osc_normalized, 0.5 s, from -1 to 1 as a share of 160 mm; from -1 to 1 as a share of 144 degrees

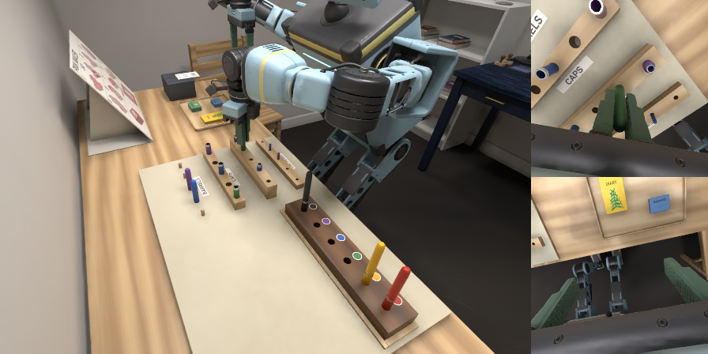R 340 -207 245, 0 0 -100, 0 -100 0, 110. L 472 84 92, 0 0 -100, -84 -54 0, 13. Base. Camera 759 741 534, -38 -68 -63, -88 47 2

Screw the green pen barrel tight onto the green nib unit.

[0.000, 0.000, 0.000, 0.000, 0.000, 0.000, -1.00, 0.000, 0.000, 0.000, 0.000, 0.000, 0.002, 0.48, 0.000, 0.000, 0.000]
